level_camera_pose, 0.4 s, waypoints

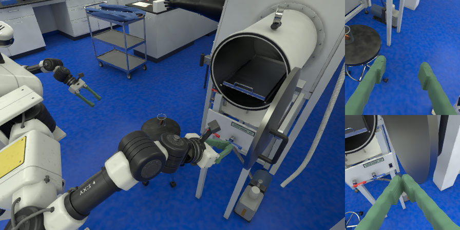R 190 517 457, 74 46 49, 56 -1 -83, 0. L -463 830 1094, 75 61 -25, -32 0 -95, 58. Camera 1788, 2 65 76, 100 -3 0
R548629364574546549556499417000 L384707524575561475468500405058

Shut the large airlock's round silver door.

R560627344572545552559500419000 L384708524575561475468500405059
